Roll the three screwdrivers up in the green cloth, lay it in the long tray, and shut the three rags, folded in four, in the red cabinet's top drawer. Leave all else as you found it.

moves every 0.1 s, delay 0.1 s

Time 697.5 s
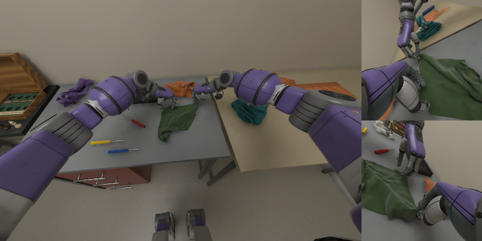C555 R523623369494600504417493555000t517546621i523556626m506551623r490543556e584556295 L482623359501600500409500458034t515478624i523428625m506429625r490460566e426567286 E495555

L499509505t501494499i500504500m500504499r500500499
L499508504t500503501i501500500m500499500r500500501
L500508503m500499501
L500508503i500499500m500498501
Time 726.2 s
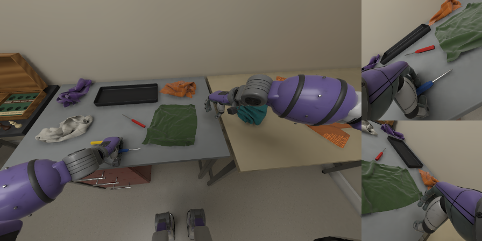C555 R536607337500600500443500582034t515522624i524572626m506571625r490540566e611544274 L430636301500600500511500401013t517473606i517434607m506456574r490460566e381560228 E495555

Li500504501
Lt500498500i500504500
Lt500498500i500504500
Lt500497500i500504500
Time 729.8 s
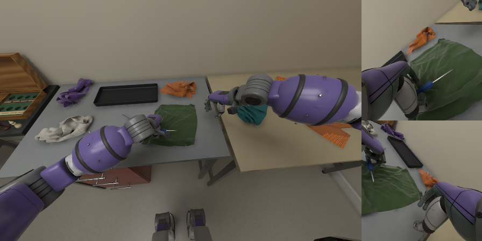C555 R536607336500600500443500582034t515522624i524572626m506571625r490540566e611543274 L474626323500600500496500400004t517467606i518440607m506456565r490458558e410584257 E495555

L509509504500501500500
L508510503e505501503
L505509502
L502507501501501500500
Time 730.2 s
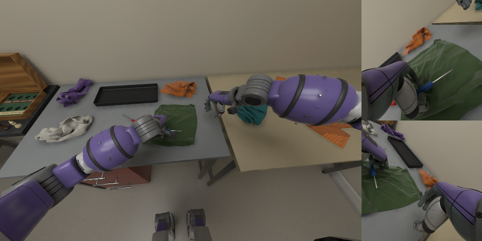C555 R536607336500600500443500582034t515522624i524572626m506571625r490540566e611543274 L478629325500600500495500400004t517467606i518440607m506456565r490458558e413586258 E495555

hold
L500501500500500500500
hold
hold
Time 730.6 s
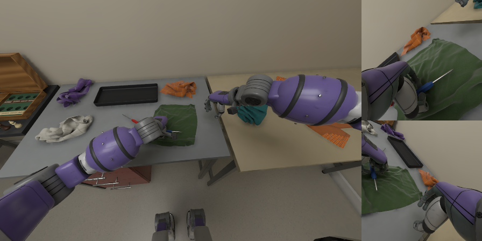C555 R536607337500600500443500582034t515522624i524572626m506571625r490540566e611543274 L479631325500600500494500400004t517467606i518440607m506456565r490458558e414586259 E495555

L500502500
L500505500
L500506500
L500506500
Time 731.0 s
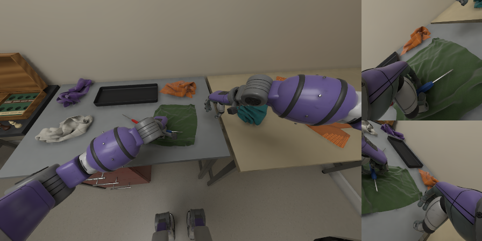C555 R536607336500600500443500582034t515522624i524572626m506571625r490540566e611543274 L479632325500600500494500400004t517467606i518440607m506456565r490458558e414586258 E495555

L500506500
L500505500
L500503500
hold
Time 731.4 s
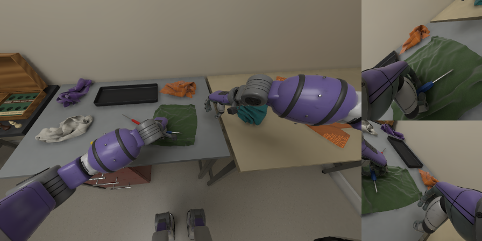C555 R536607336500600500443500582034t515522624i524572626m506571625r490540566e611543274 L479635325500600500494500400004t517467606i518440607m506456565r490458558e415587258 E495555

hold
Lm500499500r500499499
Lt500499499i500501499m500500502r500500501
Lt500503501i500496500m500500506r500501505
Lt500506501i499492501m500500506
Lt500506501i499493501m500500506r500501506
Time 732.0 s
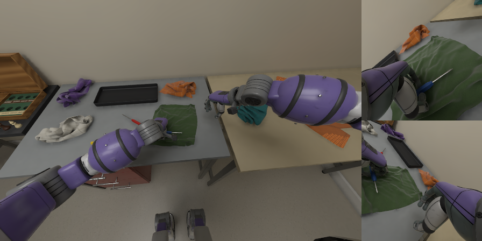C555 R536607336500600500443500582034t515522624i524572626m506571625r490540566e611543274 L479635325500600500494500400007t517469607i518438607m506456569r490459561e415587258 E495555

Lt500504500i499496500m500500504r500501504
Lt500502499m500500503
hold
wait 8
L500496500
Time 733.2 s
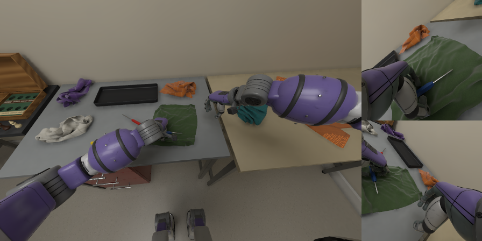C555 R536607336500600500443500582034t515522624i524572626m506571625r490540566e611543274 L479635325500600500494500400015t518475606i517432608m506456574r490460566e415587258 E495555

L500491500
L499487500
L499484500500501500500
L495484502500504500500
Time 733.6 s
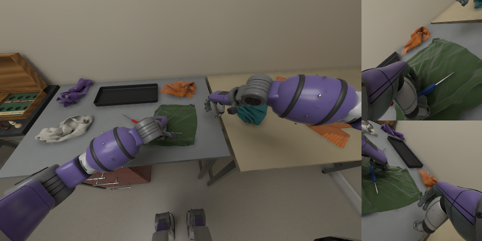C555 R536607336500600500443500582034t515522624i524572626m506571625r490540566e611543274 L479631325500600500494500400015t518475606i517432608m506456574r490460566e414586258 E495555

L488484505500507500500
L474486510500510500500
L462486515500512500500
L457490516499513500500
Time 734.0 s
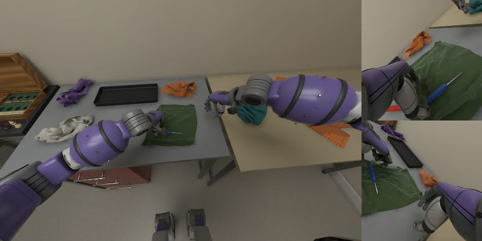C555 R536607336500600500443499582034t515522624i524572626m506571625r490540566e611544274 L471624328500600500482500402015t518475606i517432608m506456574r490460566e408581259 E495555

L459493516499512499500e470472496
L463498515500510499500
L467501513500509500500
L470503512500508500500
